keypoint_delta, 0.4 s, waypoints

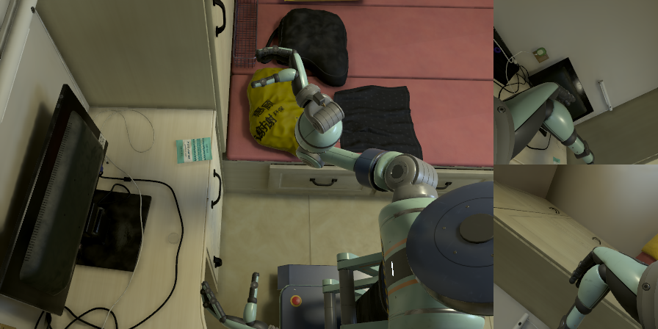R 30 941 750, -96 -8 25, 26 -13 96, 70, tips 17 -29 115, 21 56 126, 4 56 125, -13 57 122. L -42 1102 235, -18 -17 97, 98 -5 17, 96, tips 15 12 123, 21 -106 124, 4 -106 125, -13 -107 122. Camera 2237, 0 90 44, 100 0 0

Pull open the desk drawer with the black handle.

R385575434506571513494506494t500500500i500500500m500500500r500500500 L500500500
